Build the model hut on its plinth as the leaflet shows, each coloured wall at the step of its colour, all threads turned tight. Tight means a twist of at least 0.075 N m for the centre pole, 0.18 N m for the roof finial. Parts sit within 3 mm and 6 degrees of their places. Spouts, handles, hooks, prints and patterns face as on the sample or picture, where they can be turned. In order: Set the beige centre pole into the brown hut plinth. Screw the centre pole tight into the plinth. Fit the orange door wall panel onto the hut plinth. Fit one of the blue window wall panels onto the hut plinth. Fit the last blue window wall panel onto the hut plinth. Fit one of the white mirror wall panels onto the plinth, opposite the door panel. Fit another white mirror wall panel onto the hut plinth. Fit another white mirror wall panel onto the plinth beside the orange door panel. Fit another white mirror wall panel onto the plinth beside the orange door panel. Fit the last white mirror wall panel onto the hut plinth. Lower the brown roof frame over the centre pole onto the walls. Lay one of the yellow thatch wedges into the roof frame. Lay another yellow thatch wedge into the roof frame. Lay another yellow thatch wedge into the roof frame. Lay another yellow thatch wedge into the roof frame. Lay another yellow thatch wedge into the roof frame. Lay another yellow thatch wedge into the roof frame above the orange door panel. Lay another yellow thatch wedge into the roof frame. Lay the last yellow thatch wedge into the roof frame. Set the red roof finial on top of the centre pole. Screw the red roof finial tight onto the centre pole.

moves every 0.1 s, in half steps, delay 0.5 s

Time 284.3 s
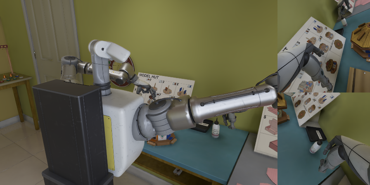C519 R616638496500600500493500600008t517533622i518568624m507547580r489544571e605550391 L508623569504600506401505484104t509510633i526388635m507388635r489456571e392562564

hold
L487490512500494500500t500497501i500501500m500502500
L477484530500486500500t501493501i500504500m500505500
L461474550498478499500t502490501i500507500m500508500
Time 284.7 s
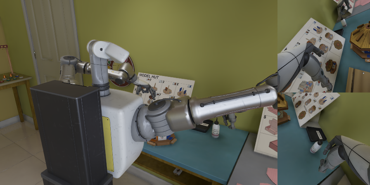C519 R615637495500600500493500600008t517533622i518568624m507547580r489544571e605550391 L507622567504600507401505484104t509510633i526388635m507388635r489456571e392562564

L448466566498470499500t502490500i500509500m500510500
L439458580499464502500t502491499i500510500m500510500
L438456584499462502500t501491500i500510500m500511500
L435454587497460501500t502491500i500510500m500511500e473476482
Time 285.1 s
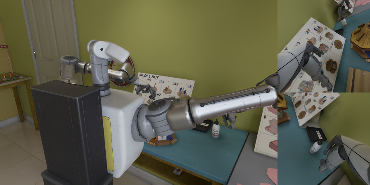C519 R615637495500600500493500600008t517533622i518568624m507547580r489544571e605550391 L506622569503600507402505482104t509510633i526388635m507388635r489456571e391561564

L435456587500460500500t502490500i500510500m500511500
R498498499 L435458587500462500500t502490500i500510500m500510500
L435464587500462500500t502490500i500511500m500510500
L435494585499462502500t501492500i500505500m500505500
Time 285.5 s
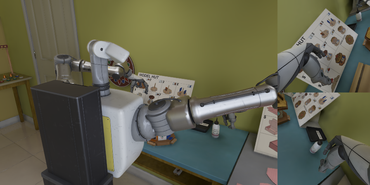C519 R615637496500600500493500600008t517533622i518568624m507547580r489544571e605550391 L498616580503600506406504465084t511498634i525398635m507398635r489456571e383558560

L438528584499462502500t500498500i500505500m500505500
L440550583500462500500t500498500i500504500e502520507
L440560583500462500500t500499500i500501500m500501500e504520508
L441562581500464500500t500493499i500503499m500503499r500500498
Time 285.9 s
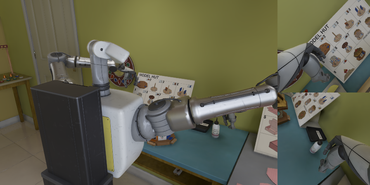C519 R615637495500600500493500600008t517533622i518568624m507547580r489544571e605550391 L483606601501600505423503437055t513485634i525413635m507414635r489456571e377555556

L442562579500464500500t500499500i500501500m500501500r500501500
L441562576500464500500t500498500i500502500m500502500
L440564578500464500500t500502501i500499501m500499501r500500501
L442564579502464501500
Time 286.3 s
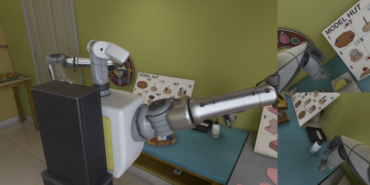C519 R615637496500600500493500600008t517533622i518568624m507547580r489544571e605550391 L471608617499600503441502420042t514478634i525420635m507421635r489456571e375557556

L442564577502466501500t500501500
L442564577501466498500e539536521
L445562576501466498500e548538521
L455556571502470501500
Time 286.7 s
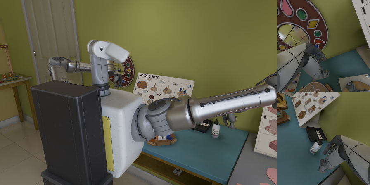C519 R615637496500600500493500600008t517533622i518568624m507547580r489544571e605550391 L456622637499600501468501405036t514475634i525423635m507423635r489457571e377563558

L469552561502476501500
L492538546502486501500
L508524531
L512510513
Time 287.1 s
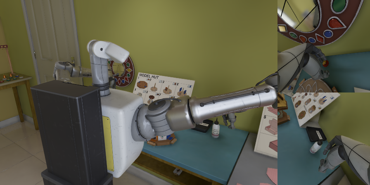C519 R615637496500600500493500600008t517533622i518568624m507547580r489544571e605550391 L445634652499600500490500400038t514476634i525422636m507422636r489457572e383570562

hold
hold
L499500497
hold
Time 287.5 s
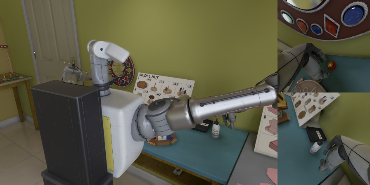C519 R615637496500600500493500600008t517533622i518568624m507547580r489544571e605550391 L437647668500600499511499401038t514476634i525422636m507422636r489457572e394579566

hold
hold
L501498498
hold
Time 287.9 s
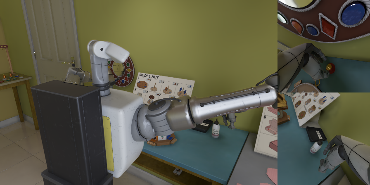C519 R615637496500600500493500600008t517533622i518568624m507547580r489544571e605550391 L438648670500600500512500401038t514476634i525422636m507422636r489457572e397581567

hold
L499498497
hold
L499504497
L499514497
L501522498502500501500
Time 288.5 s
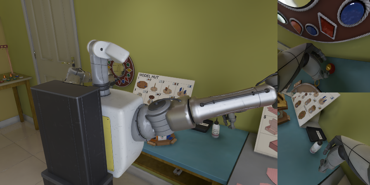C519 R615637496500600500493500600008t517533622i518568624m507547580r489544571e605550391 L438648670500600500511500401038t514476634i525422636m507422636r489457572e397581567

L501524498
L499522497
L499518497
L499510497
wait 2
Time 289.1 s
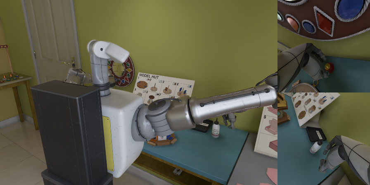C519 R615637496500600500493500600008t517533622i518568624m507547580r489544571e605550391 L439651670500600500511500401038t514476634i525422636m507422636r489457572e398583567

L499498497
hold
hold
hold
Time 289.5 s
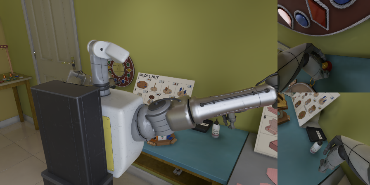C519 R615637496500600500493500600008t517533622i518568624m507547580r489544571e605550391 L439656670499600501511501401038t514476634i525422636m507422636r489457572e398585567

L499496497
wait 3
Lt500497500i500505499m500504499
Lt501495500i500506499m500506499
Li500506500m500505500
Lt501496500i500504500m500504500
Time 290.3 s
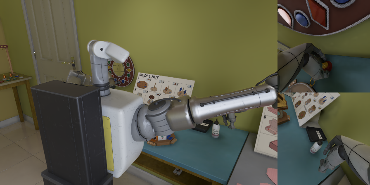C519 R615637496500600500493500600008t517533622i518568624m507547580r489544571e605550391 L438656670499600501511501401038t514476634i525422636m507422636r489457572e398585567

Lt500497500i500504500m500504500
Lt501497500i500505500m500505500
Lt501497500m500504500
Lt500499500i501500500m500505500
Lt500501500i500499500m500505500
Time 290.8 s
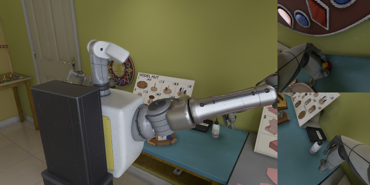C519 R615637496500600500493500600008t517533622i518568624m507547580r489544571e605550391 L438656670499600501511501401028t515472634i525428635m507427635r489457572e398585567

Lt500496499i499503499m500501499
Lt501490498i499506499m500502499r500500497
Lt501490498
Lt501490498m500503499r500500497
